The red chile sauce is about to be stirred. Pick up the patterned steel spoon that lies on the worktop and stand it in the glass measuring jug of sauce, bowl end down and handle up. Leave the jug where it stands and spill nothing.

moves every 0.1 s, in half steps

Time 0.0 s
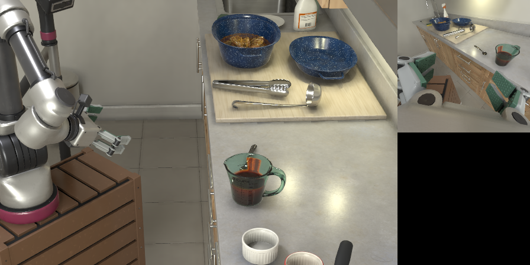C530 R439714612556542572564534431112

R499498503
R508502507498498501500
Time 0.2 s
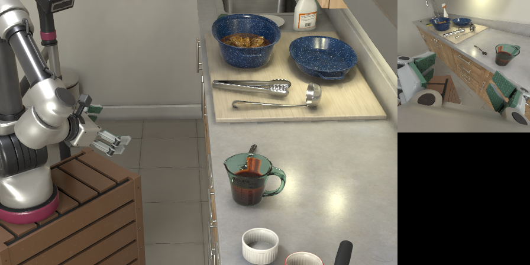C530 R439715612556542572564534431112

R521506516492496502500
R540514527486494503500
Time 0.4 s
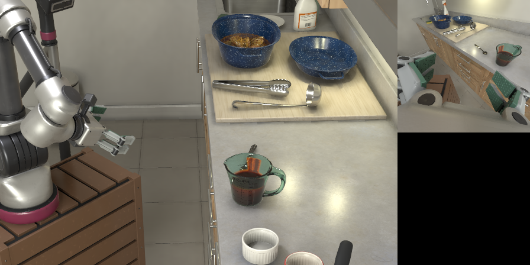C530 R443716614554545572565532431112

R558522541480490505500
R573526549476488505500
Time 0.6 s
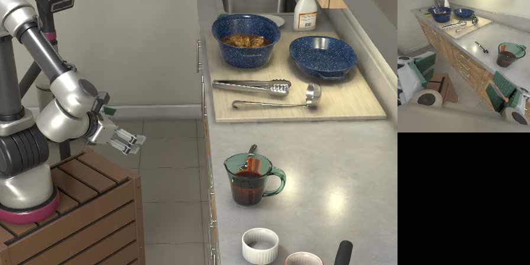C530 R450719619549551570567529432112

R580526554473486504500
R583526555471484505500
